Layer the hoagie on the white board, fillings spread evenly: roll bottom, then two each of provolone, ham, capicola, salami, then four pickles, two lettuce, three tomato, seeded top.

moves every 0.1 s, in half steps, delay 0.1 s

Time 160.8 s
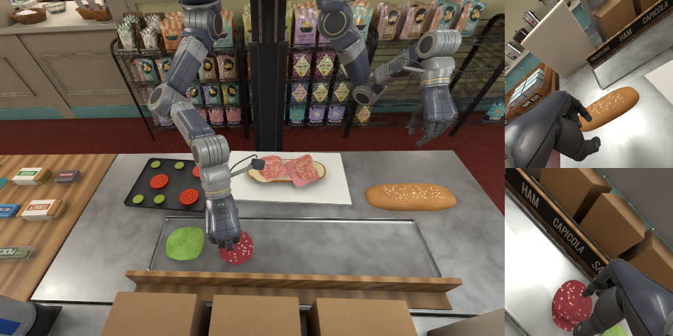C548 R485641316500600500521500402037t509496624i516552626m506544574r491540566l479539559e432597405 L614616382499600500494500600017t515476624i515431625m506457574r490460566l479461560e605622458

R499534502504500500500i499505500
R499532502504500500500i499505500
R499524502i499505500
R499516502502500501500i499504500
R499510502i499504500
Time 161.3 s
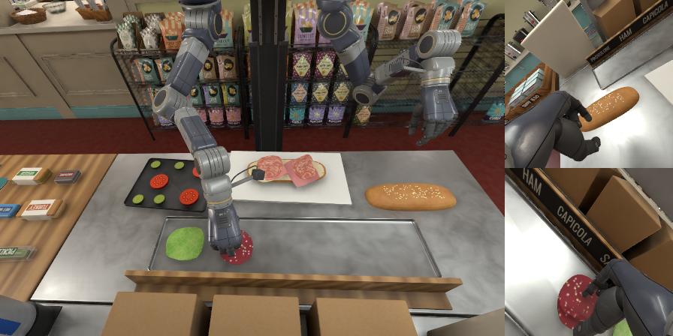C548 R485649316500600504521504402037t509496624i516552626m506544574r491540566l479539559e435599405 L614616382499600500494500600017t515476624i515431625m506457574r490460566l479461560e605622458

Ri499505500
Ri499505500
Ri499505500
hold
Rt501508500i499506500
Rt503518501i499506501
Rt504524501i499506500
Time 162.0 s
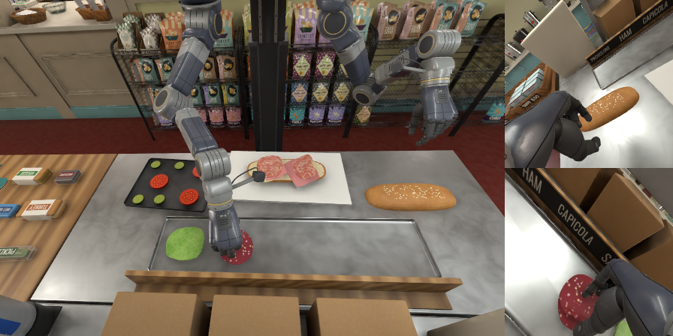C548 R485650316499600504521504402035t509498624i517551625m506544574r491540566l479539559e436599405 L614616382499600500494500600017t515476624i515431625m506457574r490460566l479461560e605622458

Rt504523500
Ri499506500
Ri499506500
Ri499505500
Ri499505500
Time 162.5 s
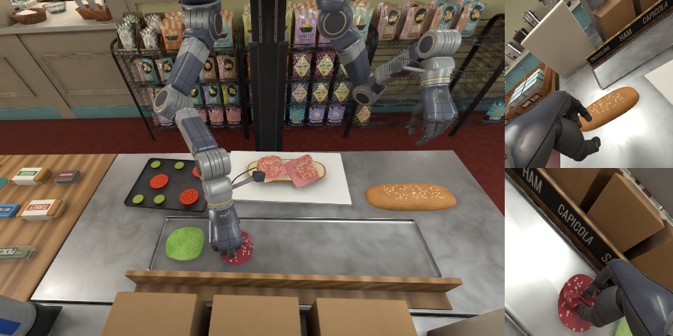C548 R485650316499600504521504402007t514525625i517551625m506544574r491540566l479539559e436599405 L614616382499600500494500600017t515476624i515431625m506457574r490460566l479461560e605622458

Ri499505500
Ri499506500
Ri499506500
Ri499506500
Ri499506500
Rt501508499i500497499
Rt501508500i501496499
Rt501508500
Rt501507500
Rt501506498i501495498
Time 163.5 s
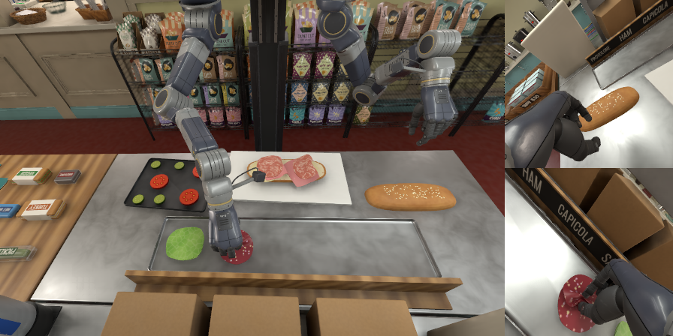C548 R485650316499600504521504402002t514530625i517550625m506544574r491540566l479539559e436599405 L614616382499600500494500600017t515476624i515431625m506457574r490460566l479461560e605622458

Rt501510497i501490496m500500498r499500498l500500499
R498506503t501513496i502486495m500500497r500500497l500500497
Rm500500497
Rm500500497r500500497l501500497
Rm500500497r500500497l501501498
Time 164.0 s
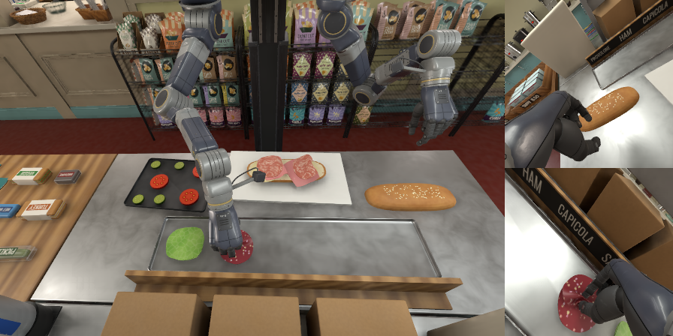C548 R485650316499600504521504402000t514531625i517549625m506544571r490540563l479539557e436599405 L614616382499600500494500600017t515476624i515431625m506457574r490460566l479461560e605622458

Rm500500497l501501498
Rm500500497r500500497l500500498
Rm500500497l500500498
Rm500500497r500501497l500500498
Rm500500497l500501498
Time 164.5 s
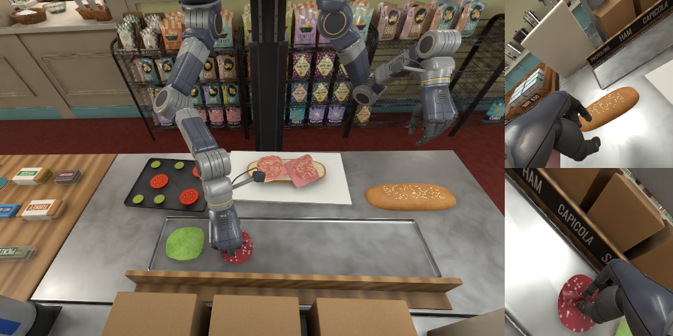C548 R485650316499600504521504402000t514531625i517549625m506544567r491540559l479540554e436599405 L614616382499600500494500600017t515476624i515431625m506457574r490460566l479461560e605622458

R497500505e497494498
R497492505m500501498r499501498
R496478502l500501499
R499460502500498500500r499501499
R502442504500488500500r500502499
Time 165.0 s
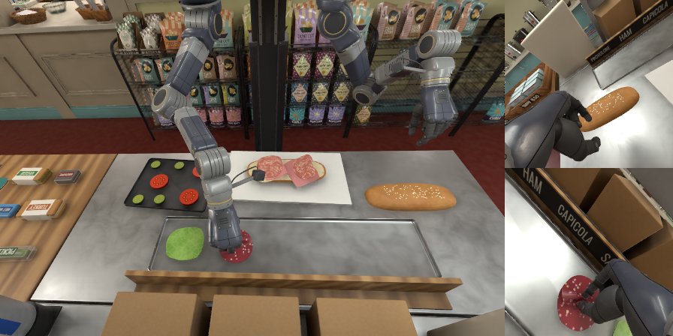C548 R485647316499600504521505402000t514531625i517549625m506545563r490542556l478541551e434597404 L614616382499600500494500600017t515476624i515431625m506457574r490460566l479461560e605622458

R505432507500474500500
R513430514500468500500
R521434524500468500500
R534444533500468500500e492480493
R543456541501468498500e496486495
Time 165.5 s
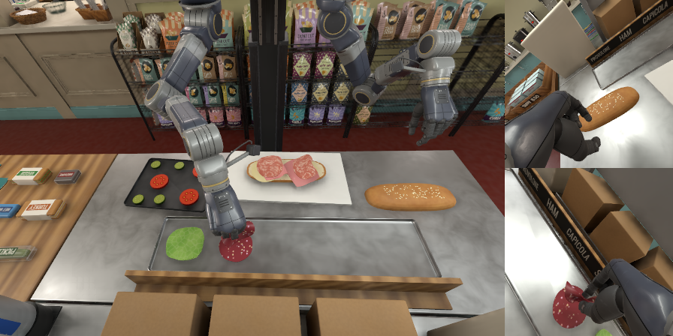C548 R488631319498600504542505409000t515531625i517549625m506545563r490543556l478542551e432592403 L614616382499600500494500600017t515476624i515431625m506457574r490460566l479461560e605622458

R546472545501468498500e502494497
R541482540500470500500
R523492525500482500500
R506498510
R499498502
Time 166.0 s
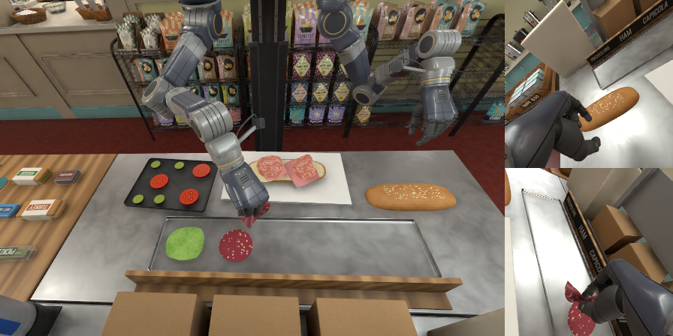C548 R498624328497600503564505423000t515531625i517549625m506545563r490543556l478542551e432590402 L614616382499600500494500600017t515476624i515431625m506457574r490460566l479461560e605622458

hold
R499498502
hold
hold
hold
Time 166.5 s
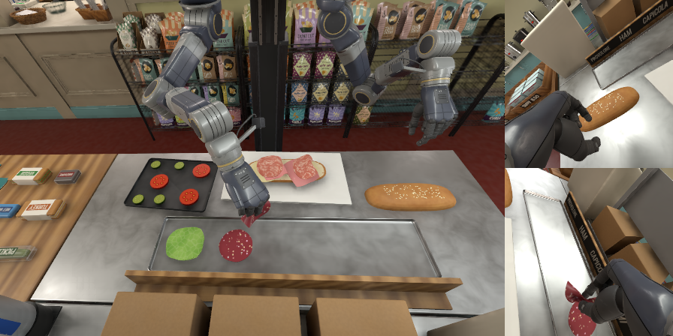C548 R498624328497600504564505423000t515531625i517549625m506545563r490543556l478542551e432590402 L614616382499600500494500600017t515476624i515431625m506457574r490460566l479461560e605622458

hold
R517500519500494500500
R539498536500488500500t501512497i502489496
R557498549499484497500
R567498555499480497500
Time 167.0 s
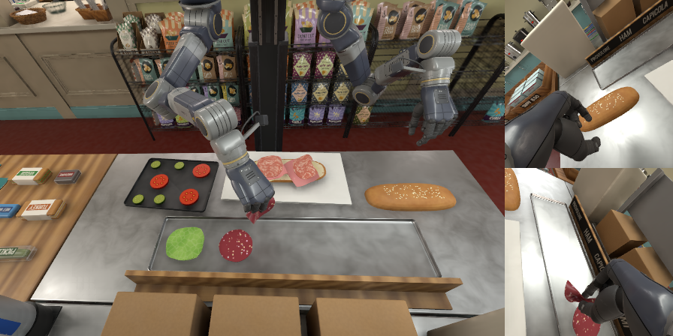C548 R502624332497600503567505426001t515531625i517548625m506545563r490543556l478542551e433591402 L614616382499600500494500600017t515476624i515431625m506457574r490460566l479461560e605622458

R572498560498478499500e522504494
R575498562498478499500e525502493
R577500563499480497500e530504492
R577500563501480498500e535504492
R577500563501480498500e537502491
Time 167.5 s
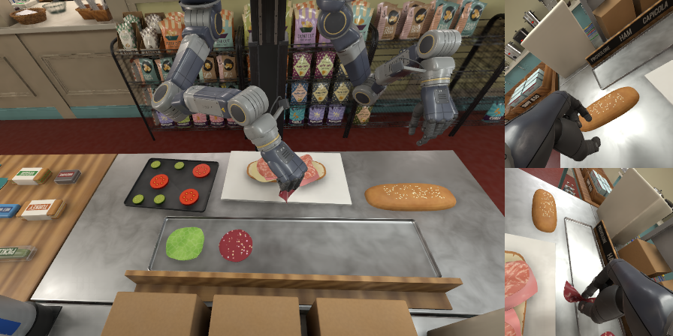C548 R525624349498600502581503442001t515530625i518547624m506545563r490543556l478542551e441593401 L614616382499600500494500600017t515476624i515431625m506457574r490460566l479461560e605622458

R577500563499478497500
R576504565499478497500
R571504564499480497500
R562506561499480497500
R549510556498480499500
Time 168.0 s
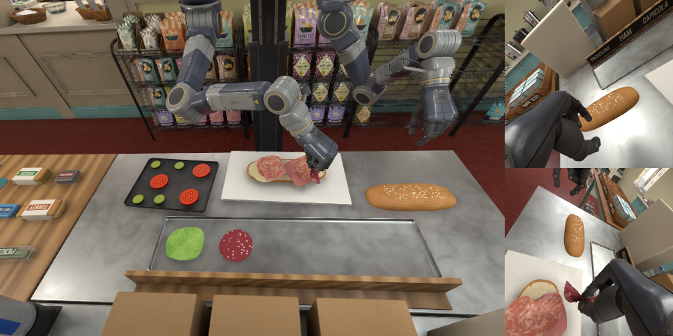C548 R544625365499600501591501458001t515530625i518547624m506545563r490543556l478542551e450594399 L614616382499600500494500600017t515476624i515431625m506457574r490460566l479461560e605622458

R529516547498482499500
R509518537499486497500e497510505
R482520527
R462520517
R456518516
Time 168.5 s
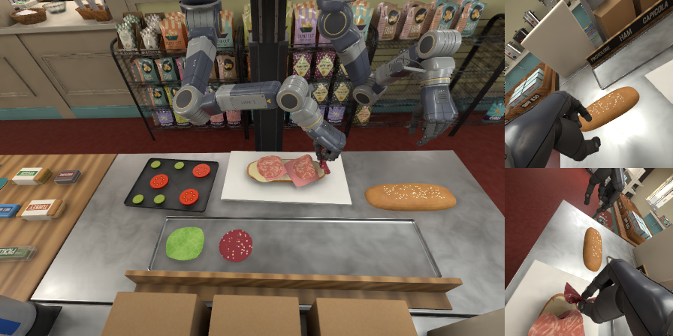C548 R550630376500600500596500471001t516530625i518547624m506545563r490543556l478542551e451597401 L614616382499600500494500600017t515476624i515431625m506457574r490460566l479461560e605622458

R457518514
R462520513
R465520512
R468518512
R472518509
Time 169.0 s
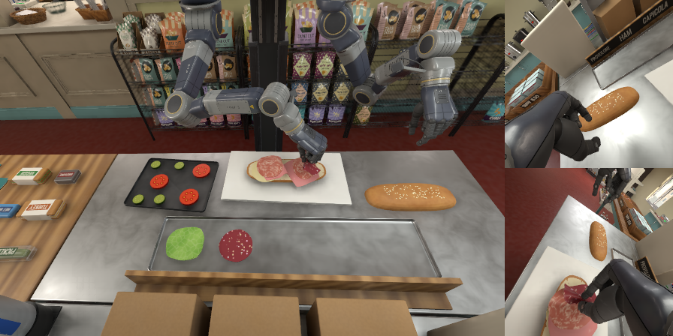C548 R539635379501600500596499470001t516530625i518547624m506545563r490543556l478542551e442604406 L614616382499600500494500600017t515476624i515431625m506457574r490460566l479461560e605622458

R477516508
R484512507
R495508504
R503504499
R508504498
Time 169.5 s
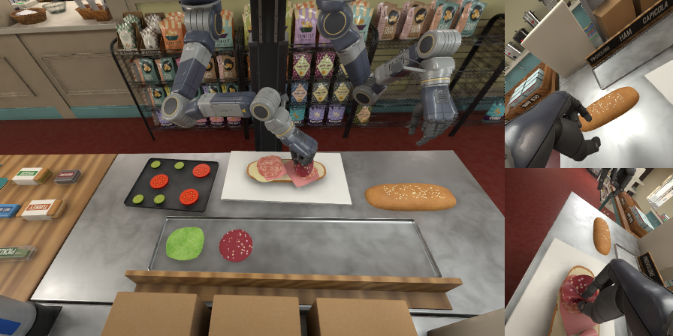C548 R535639381501600500596500470001t516530625i518547624m506545563r490543556l478542551e438607410 L614616382499600500494500600017t515476624i515431625m506457574r490460566l479461560e605622458

R507502500
R503500499
hold
hold
hold
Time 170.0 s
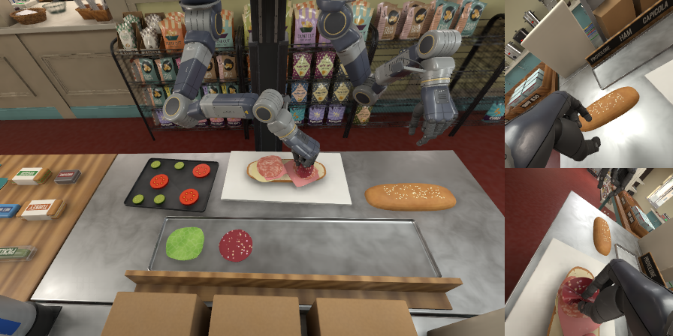C548 R536640380500600501596500470001t516530625i518547624m506545563r490543556l478542551e439607410 L614616382499600500494500600017t515476624i515431625m506457574r490460566l479461560e605622458

R495500504t500511497i501494498m500500501r500500501l500500501
R493500505t500504498i499505500m500499505r500499502l501499503
R491498504t500496499i498519502m500500506r500498505l501498507e491494499
R491498504t499493499i497522501m500498508r500498508l500499505
R491498504i498521500m500500507r500498507l500499503
R490500506t500495500i499510499l500500502
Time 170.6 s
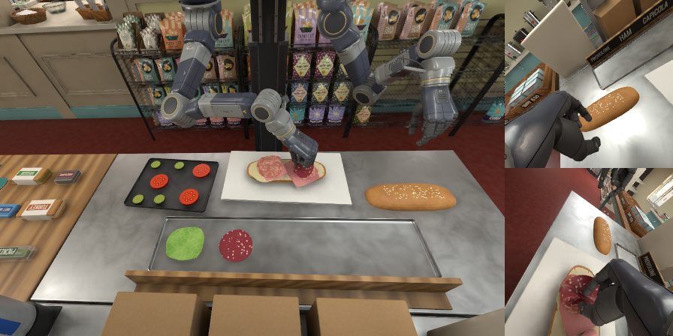C548 R535640380500600500596500470013t515526624i516564626m506543571r490541563l478540557e437607410 L614616382499600500494500600017t515476624i515431625m506457574r490460566l479461560e605622458

R491500504m500500502r500500502
R491500504m500500501l500500502
hold
hold
R499498502i500499500
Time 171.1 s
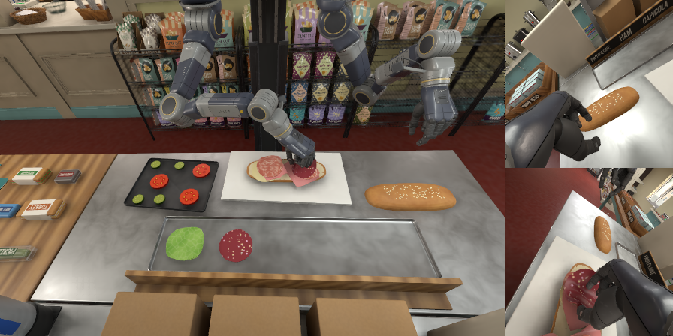C548 R533640381500600501596500470019t515523624i515571625m506544574r490540566l478540559e436607411 L614616382499600500494500600017t515476624i515431625m506457574r490460566l479461560e605622458

hold
R497494501t500499500i500501500
R495478497500506500500i500502500
R489462491500512500500
R472460472499518502500t500499500
R455468451499522502500
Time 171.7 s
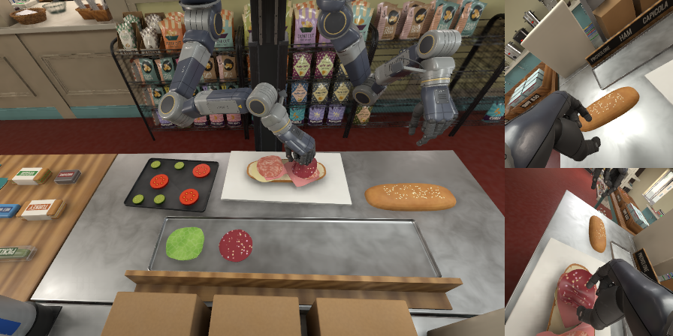C548 R531635379500600500594500465021t515522624i515572625m506544574r490540566l478540559e436606410 L614616382499600500494500600017t515476624i515431625m506457574r490460566l479461560e605622458

R440482433500524500500
R431494423500524500500e469490505
R429498420500524500500e472488505
R429498420498524499500e477490503
R430498421498524499500
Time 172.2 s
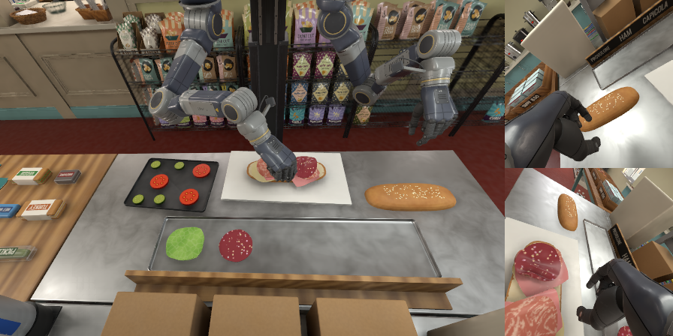C548 R512632357500600500582500443021t515522624i515572625m506544574r490540566l478540559e428602411 L614616382499600500494500600017t515476624i515431625m506457574r490460566l479461560e605622458

R429498420500524500500
R429498420499524502500
R429500420499524502500
R430502421497524501500e497480489
R434508423498524499500e500480488
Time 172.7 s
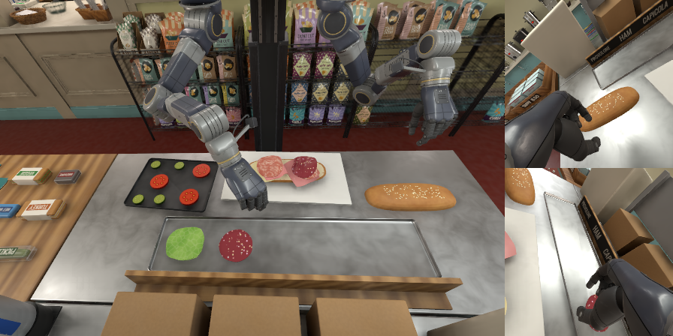C548 R495632336500600501568501427021t515522624i515572625m506544574r490540566l478540559e426600410 L614616382499600500494500600017t515476624i515431625m506457574r490460566l479461560e605622458

R440522433500526500500
R452534447499524502500
R471540470497520501500
R488538489497516501500
R497524498
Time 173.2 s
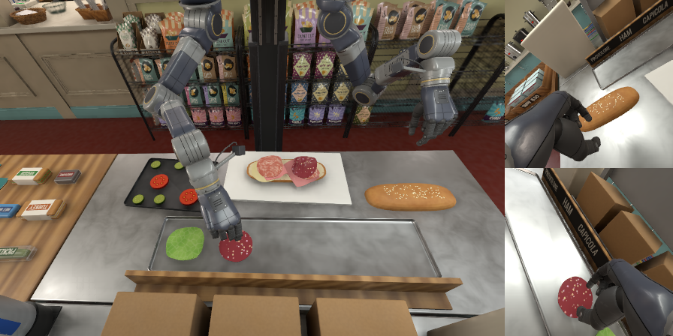C548 R483640322500600500551500414022t515522624i515572625m506544574r490540566l478540559e427598408 L614616382499600500494500600017t515476624i515431625m506457574r490460566l479461560e605622458

hold
hold
hold
hold
R498508503
R496518502
